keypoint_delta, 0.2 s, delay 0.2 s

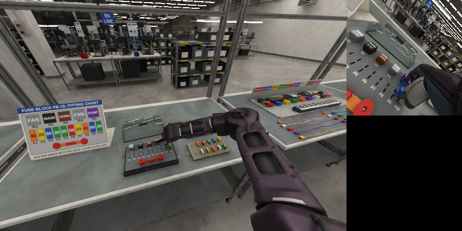R -45 522 445, 0 100 0, -26 0 97, 13, tips 13 21 104, 14 57 105, 6 37 53, -8 34 48, -18 34 44. Base. Head -14 35. Camera 599, 0 58 81, 100 0 0

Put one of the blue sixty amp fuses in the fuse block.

R500506500497501512503501487t504527489i504472488m500500500r499501499l500501499 B500500500 E499500
